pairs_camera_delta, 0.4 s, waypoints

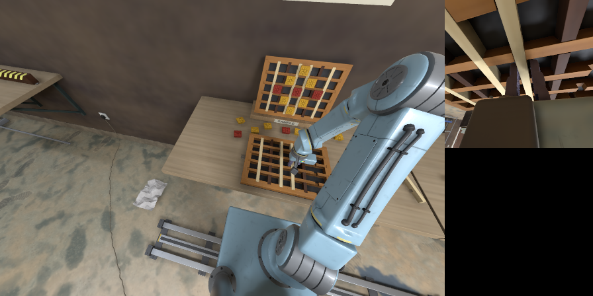R 335 78 724, 0 59 80, 97 20 -15, 17. Base. Camera 656, 0 -59 -81

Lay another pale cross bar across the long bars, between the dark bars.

position x=-2 y=+0 z=+0 grip=+10 | base forward=+0 left=+0 turn_left=+0.0
